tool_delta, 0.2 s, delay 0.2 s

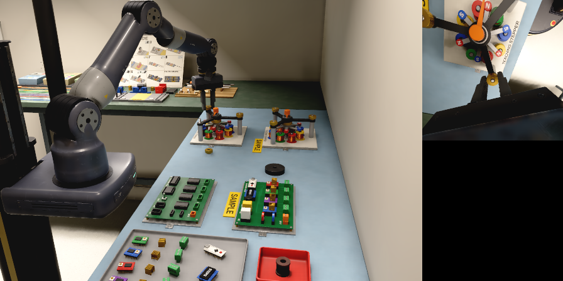R -24 448 1492, 0 100 -1, -93 0 -36, 24. Base. Camera 540, -1 37 93, 100 3 0

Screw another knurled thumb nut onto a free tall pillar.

R500501500500499556515 B500500500
